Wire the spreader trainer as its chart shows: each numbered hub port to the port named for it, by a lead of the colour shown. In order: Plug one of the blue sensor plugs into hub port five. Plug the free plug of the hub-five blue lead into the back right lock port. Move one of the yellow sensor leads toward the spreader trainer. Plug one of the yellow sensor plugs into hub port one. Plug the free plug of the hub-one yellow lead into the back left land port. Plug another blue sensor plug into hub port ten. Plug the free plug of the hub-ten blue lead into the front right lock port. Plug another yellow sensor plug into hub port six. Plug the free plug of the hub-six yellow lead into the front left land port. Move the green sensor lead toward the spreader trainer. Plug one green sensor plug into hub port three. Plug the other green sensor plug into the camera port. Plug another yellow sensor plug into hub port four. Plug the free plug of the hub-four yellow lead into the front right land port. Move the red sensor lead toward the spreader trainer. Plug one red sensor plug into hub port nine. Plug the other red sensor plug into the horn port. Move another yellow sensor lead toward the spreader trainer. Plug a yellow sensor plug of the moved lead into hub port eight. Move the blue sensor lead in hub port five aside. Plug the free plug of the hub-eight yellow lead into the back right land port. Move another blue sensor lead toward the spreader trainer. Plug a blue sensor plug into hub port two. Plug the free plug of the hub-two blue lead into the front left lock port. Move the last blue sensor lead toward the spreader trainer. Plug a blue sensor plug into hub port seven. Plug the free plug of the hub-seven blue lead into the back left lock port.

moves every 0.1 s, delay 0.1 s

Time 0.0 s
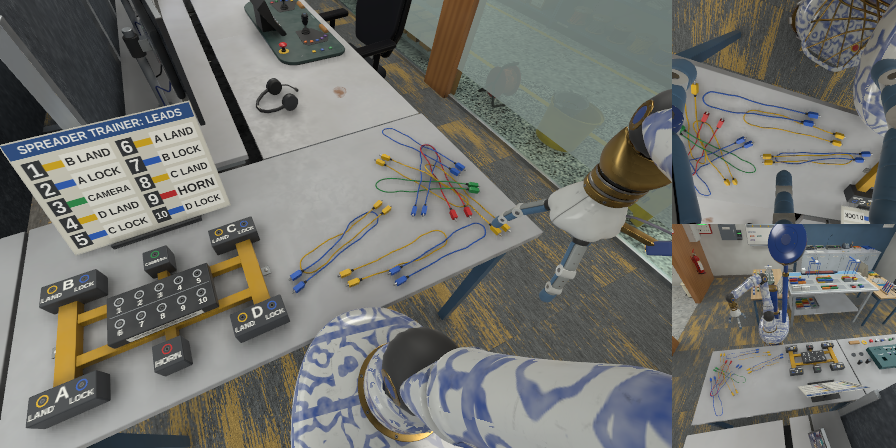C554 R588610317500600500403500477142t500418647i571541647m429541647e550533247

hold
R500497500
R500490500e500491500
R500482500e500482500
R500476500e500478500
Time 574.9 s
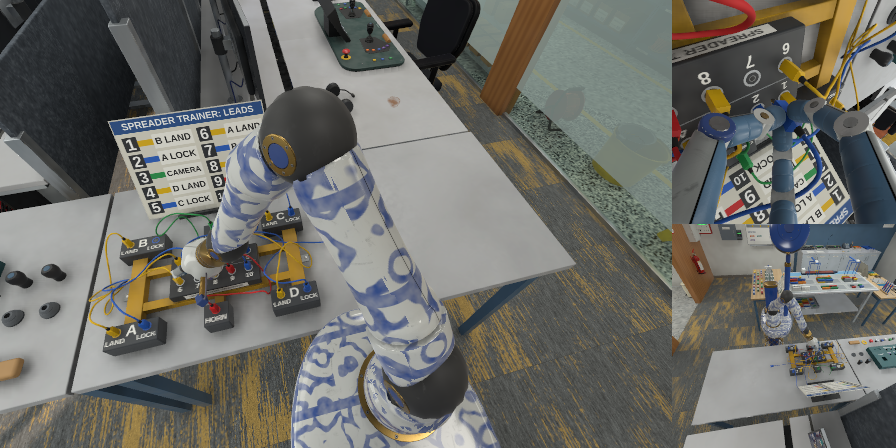C554 R413666339438576520429435528006t500493645i512505646m489505646e494548314

hold
R501500500
hold
R500501500
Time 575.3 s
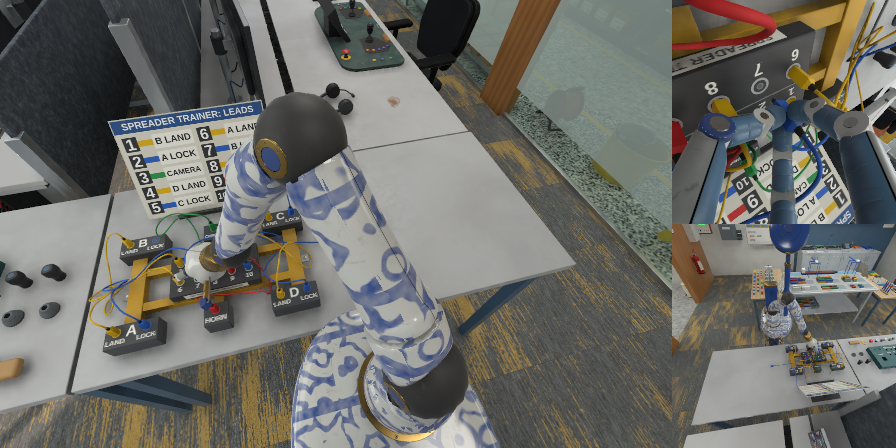C554 R413668339437575520430434527006t500493645i512505646m489505646e492551316

R500504500
R499508501
R499510501
R500510501
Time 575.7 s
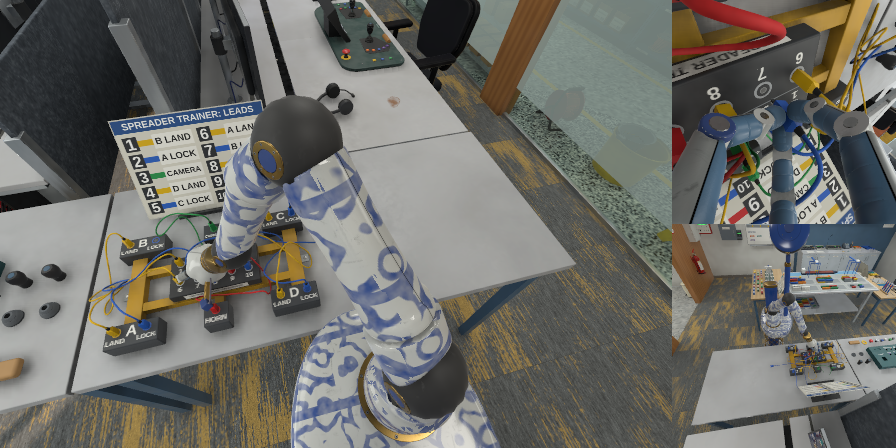C554 R413671339438575520429434527006t500493645i512505646m489505646e491552316

R500508500
R500507500
R500507500
R501506500
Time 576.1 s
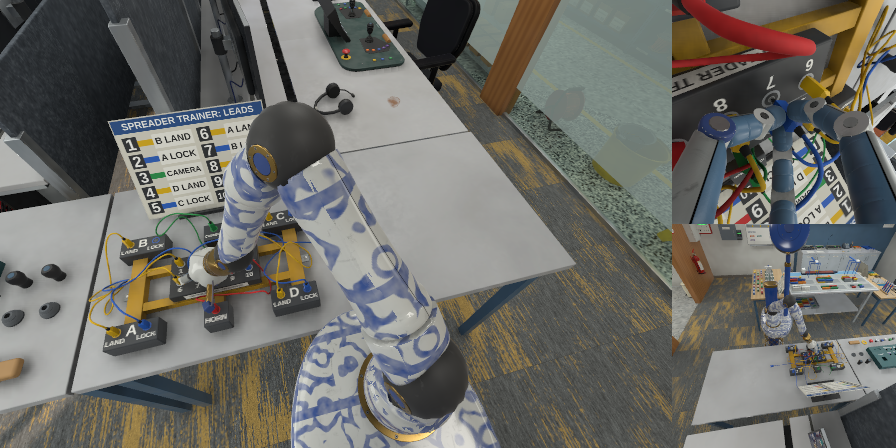C554 R413674339437575520430434527006t500493644i512505646m489505646e489555318

R501505500
hold
hold
Rt500501500
Rt500503500i475492485m525493485
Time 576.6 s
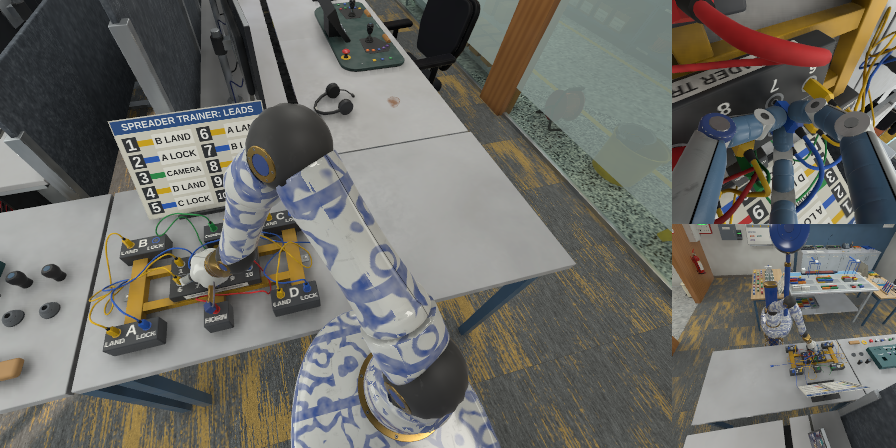C554 R413675339437575520430434527005t500494644i512506646m489505646e488556319

R500504500t500507497i471490480m529491480
R500506500t500507496i470489479m530490479
R499507500i472490480m529491480
R499508500t500506497
R499509500t500505498
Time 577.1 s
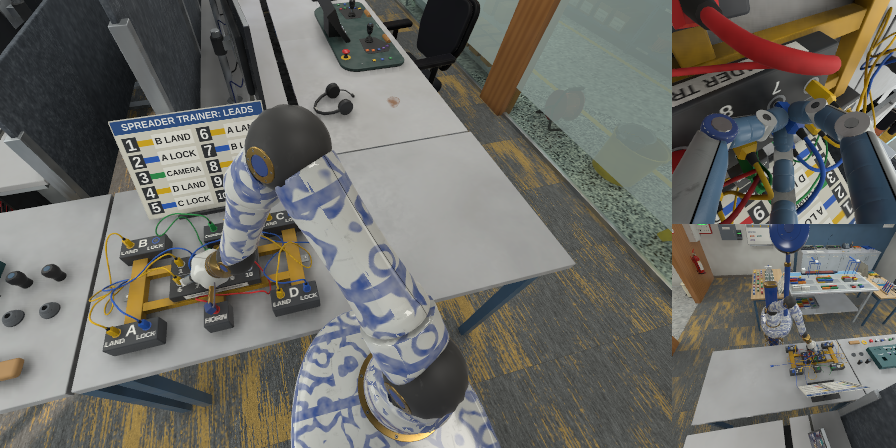C554 R413676339437575520430434527004t500495643i511506646m489506646e487556319

R499510500
Rt500512492i476486484m524487483
hold
hold
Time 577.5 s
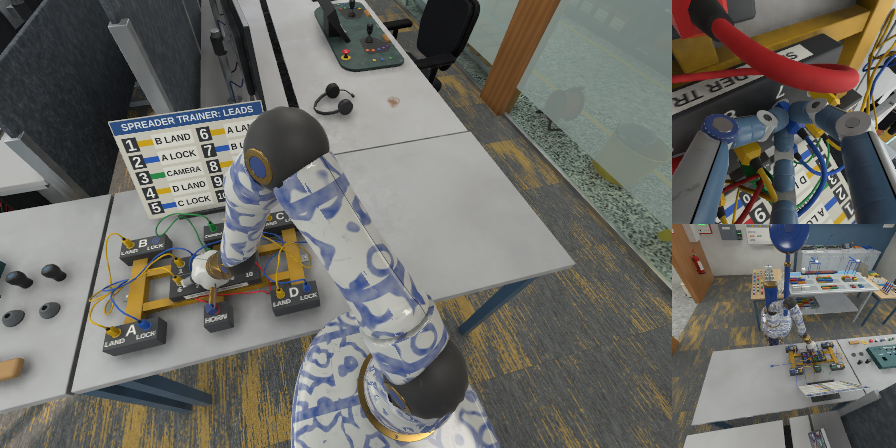C554 R413677339437575520430434527004t500496643i512506646m489506646e486557320

R499504501
R499501501
R499499501
R499498500
hold
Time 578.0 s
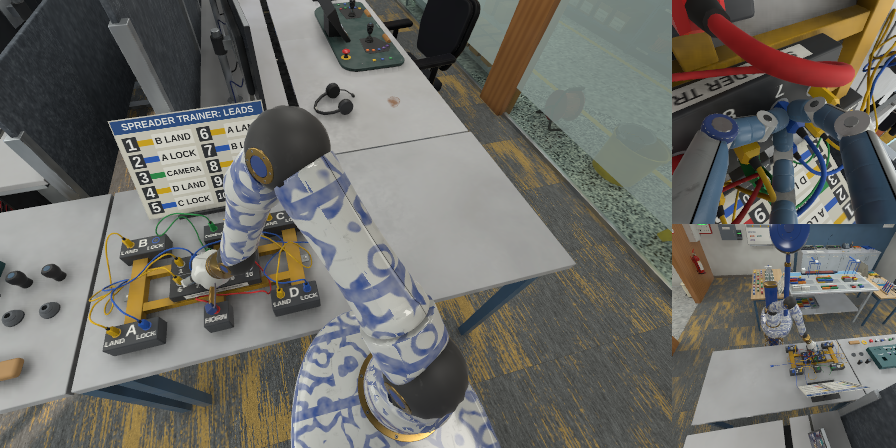C554 R413677339437575520429434527004t500496643i512504646m489505646e487557319

hold
R499499500500500500500i476489484m523488484
Rt500506496i482493489m517492489
Rt500494501i495500497m504499497
Rt500486503i504506500m495505500
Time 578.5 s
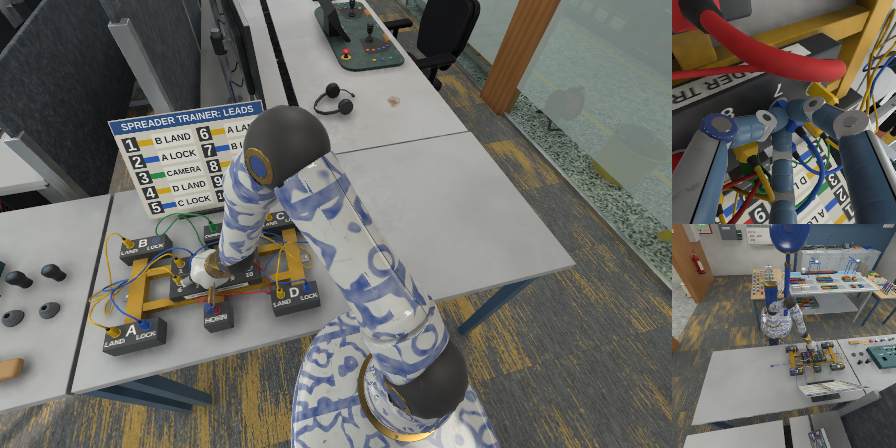C554 R413677339438576520429435527004t500495643i512504646m489504646e487556319

Rt500486503i505507501m494506501
Rt500489502i505507501m494507501
Rt500495501m497503501
Ri501501500
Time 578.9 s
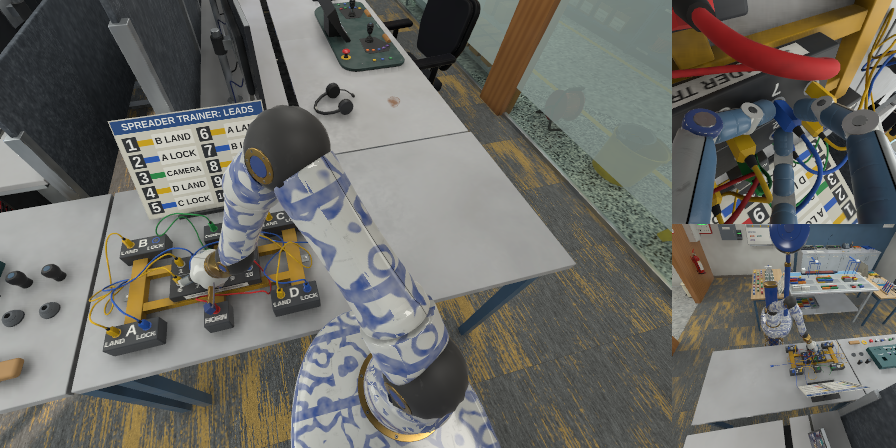C554 R413676339438576520429435527021t500483646i516510646m483509646e487556319

R502500500t500496502i500499500
R506494498m501499500
R510488496t500495502
R513483495t500498501
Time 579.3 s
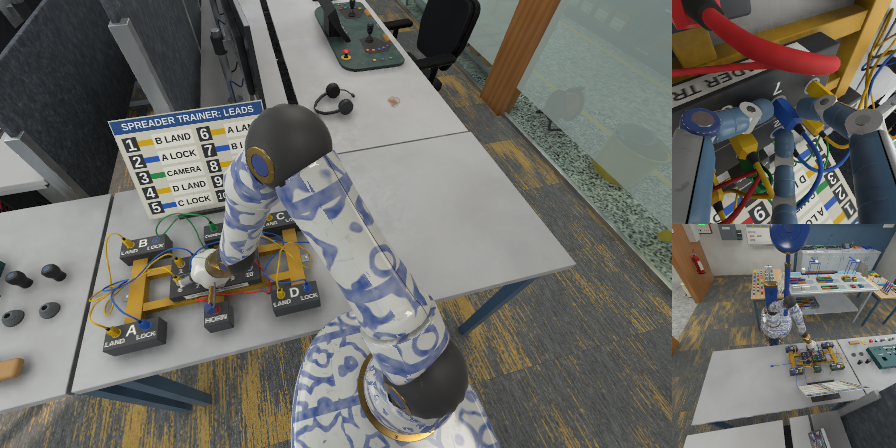C554 R414675339438576520429435527025t500480647i518510647m482510647e488555318

R514479495t500501500
R513469495t500502499
R514460496
R519455499
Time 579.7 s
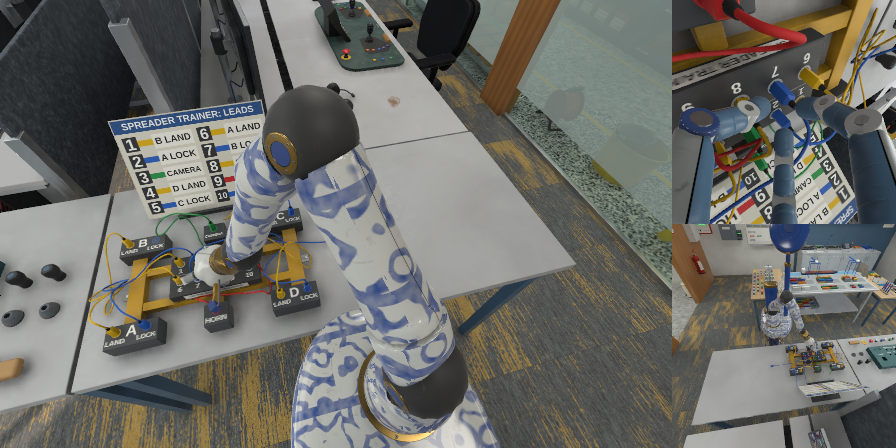C554 R420666336438576520429435527025t500479647i517510647m483510647e496547314

R525456503
R531462508
R533469511
R530476511
